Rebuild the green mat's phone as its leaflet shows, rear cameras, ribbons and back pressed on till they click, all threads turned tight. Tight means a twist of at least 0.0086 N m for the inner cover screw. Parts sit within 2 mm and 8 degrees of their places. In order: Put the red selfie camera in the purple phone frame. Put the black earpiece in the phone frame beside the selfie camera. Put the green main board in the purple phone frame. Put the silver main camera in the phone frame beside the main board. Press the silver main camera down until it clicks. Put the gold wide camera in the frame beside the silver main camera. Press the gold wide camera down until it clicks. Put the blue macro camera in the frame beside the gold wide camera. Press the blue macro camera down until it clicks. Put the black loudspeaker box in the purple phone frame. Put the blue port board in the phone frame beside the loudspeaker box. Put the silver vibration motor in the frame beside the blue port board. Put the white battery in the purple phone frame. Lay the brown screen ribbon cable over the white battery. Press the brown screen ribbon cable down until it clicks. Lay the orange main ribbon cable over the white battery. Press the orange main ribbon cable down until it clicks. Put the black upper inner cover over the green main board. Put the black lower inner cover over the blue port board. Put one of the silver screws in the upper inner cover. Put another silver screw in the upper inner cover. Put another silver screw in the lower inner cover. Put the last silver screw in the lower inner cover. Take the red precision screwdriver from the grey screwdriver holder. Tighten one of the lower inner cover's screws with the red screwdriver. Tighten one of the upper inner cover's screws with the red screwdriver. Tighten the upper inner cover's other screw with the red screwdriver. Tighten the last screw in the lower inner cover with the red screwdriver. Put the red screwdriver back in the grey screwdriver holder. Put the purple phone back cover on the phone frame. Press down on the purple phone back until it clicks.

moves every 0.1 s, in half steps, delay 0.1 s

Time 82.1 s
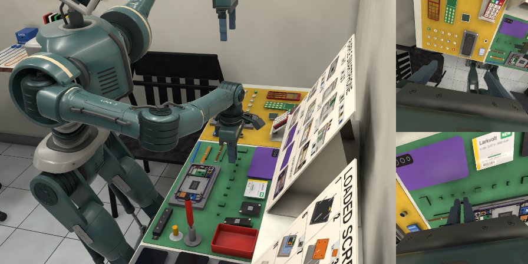C531 R509680506501600499470499404009e467614446 L514612592499600500471500404110e463562647

R441500417
R443500416498500501500e442488423
R445500419e439488429
R451500429e445486442
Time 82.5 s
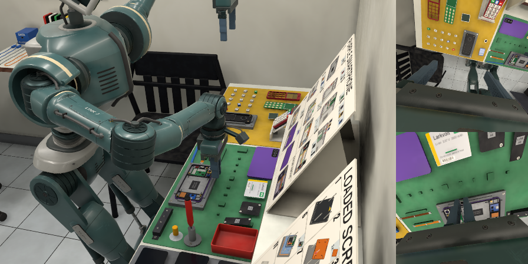C531 R496680489501600499470499405009e455612428 L514612592499600500471500404110e463562647

R456502438e448490452
R466504451e454498462
R475506462
R485512479
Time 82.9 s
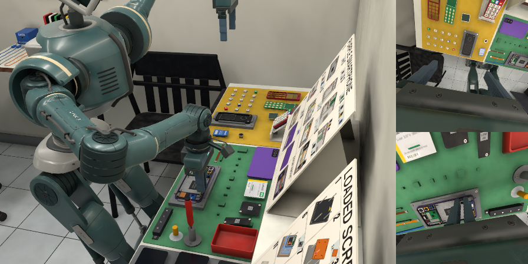C531 R486680476500600499470499405009e443610417 L514612592499600500471500404110e463562647

R494516490
R498510497
hold
hold
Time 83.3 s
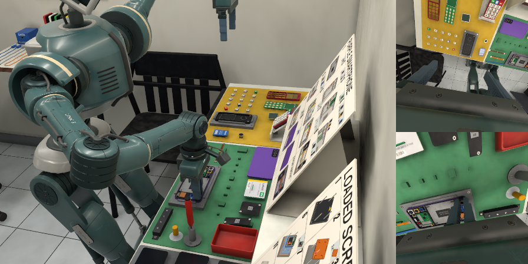C531 R484682473500600499470499405009e440611415 L514612592499600500471500404110e463562647

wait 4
R498504501
R497506502501500502500
R497506502
R499504503
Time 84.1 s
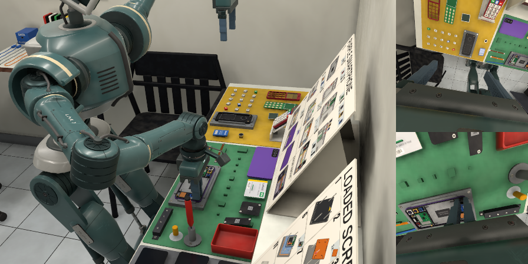C531 R484683473499600499470499405009e440611415 L514612592499600500471500404110e463562647

hold
R500502500
hold
hold
R500500500500500500506
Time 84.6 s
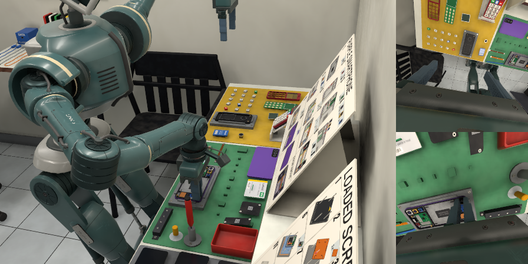C531 R484684473499600499470499405009e441612416 L514612592499600500471500404110e463562647

hold
hold
hold
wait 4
R505488501500502500495
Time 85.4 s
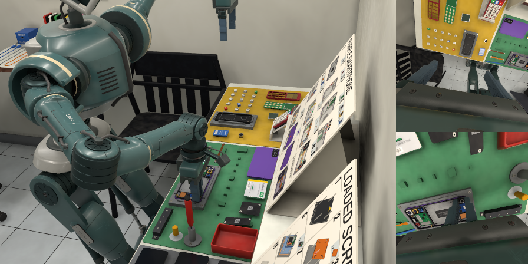C531 R484684473499600499470499405015e441612416 L514612592499600500471500404110e463562647

R511478503500508500500
R525482506500526500500
R539490511500546500500
R549496515500558500500
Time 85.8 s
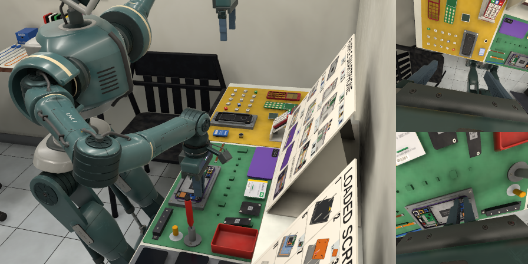C531 R486680474499600499462499408009e442611416 L514612592499600500471500404110e463562647

R553500515500566500500
R554500517500568500500
R554500517500568500500
R556500516500568500500
